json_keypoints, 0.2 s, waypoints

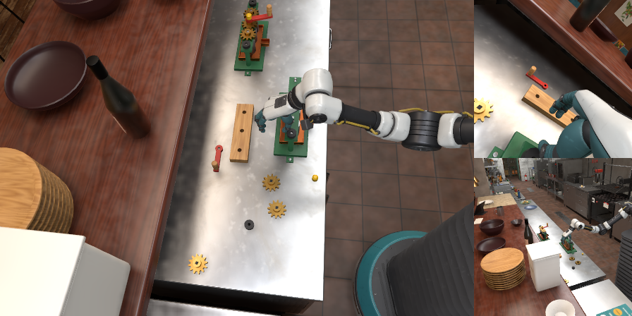R 597 -427 127, 0 0 -100, 98 -18 0, 49, tips 18 22 124, 23 86 126, 6 86 125, -10 40 66, -22 40 59. Base. Camera 640 140 1078, 8 -45 -89, -99 4 -11
{"arm": {"points": [596.4, -427.5, 247.5, 562.8, -420.9, 127.4, 630.7, -433.4, 127.6], "thumb": [18.2, 22.0, 123.6], "index": [23.2, 86.2, 125.7], "middle": [6.4, 86.1, 125.3], "ring": [-10.1, 40.1, 66.0], "little": [-21.8, 39.6, 59.2]}, "base": [0.0, 0.0, 0.000]}

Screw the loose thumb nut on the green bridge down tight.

{"arm": {"points": [581.4, -423.0, 244.3, 539.0, -415.4, 124.5, 623.1, -430.4, 124.2], "thumb": [8.1, 4.9, 123.6], "index": [23.2, 86.7, 125.6], "middle": [5.9, 86.5, 125.2], "ring": [-10.1, 40.2, 65.8], "little": [-21.2, 39.7, 58.9]}, "base": [0.0, -0.1, -0.001]}
